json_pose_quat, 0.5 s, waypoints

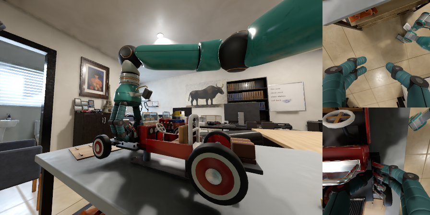R 510 33 94, -1 1 -100, -78 62 1, 13, tips 0 -15 145, 12 15 146, -12 14 147. L 392 343 216, 0 0 -100, -87 -50 0, 39, tips 0 29 145, 12 -28 147, -12 -28 146. Base. Camera 178 -14 153, 99 -16 7, -16 -99 0
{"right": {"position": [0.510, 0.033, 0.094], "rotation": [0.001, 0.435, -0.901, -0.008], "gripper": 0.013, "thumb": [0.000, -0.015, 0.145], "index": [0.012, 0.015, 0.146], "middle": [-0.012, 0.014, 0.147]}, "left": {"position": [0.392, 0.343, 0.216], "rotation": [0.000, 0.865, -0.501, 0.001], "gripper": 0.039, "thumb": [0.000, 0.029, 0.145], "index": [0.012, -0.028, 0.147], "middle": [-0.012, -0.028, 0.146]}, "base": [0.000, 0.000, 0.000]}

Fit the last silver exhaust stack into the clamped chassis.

{"right": {"position": [0.512, 0.031, 0.080], "rotation": [-0.001, 0.440, -0.898, -0.013], "gripper": 0.000, "thumb": [0.000, -0.001, 0.139], "index": [0.012, 0.003, 0.142], "middle": [-0.012, 0.002, 0.142]}, "left": {"rotation": [0.001, 0.865, -0.501, 0.001], "gripper": 0.040, "thumb": [0.000, 0.029, 0.146], "index": [0.012, -0.028, 0.146]}}
